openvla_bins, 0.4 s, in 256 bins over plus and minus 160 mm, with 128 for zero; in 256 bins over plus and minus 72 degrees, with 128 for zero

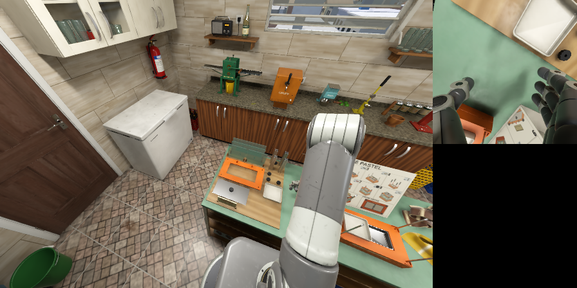R 503 321 850, 1 69 72, -9 -72 69, 120, tips 0 -73 176, 30 70 178, 0 70 178, -30 70 178. Base. Camera 934, 0 -70 -72

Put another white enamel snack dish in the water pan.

69 115 161 128 149 151 202 128 128 128 128 128 128 128 128 128 128 128 128 128 128 128
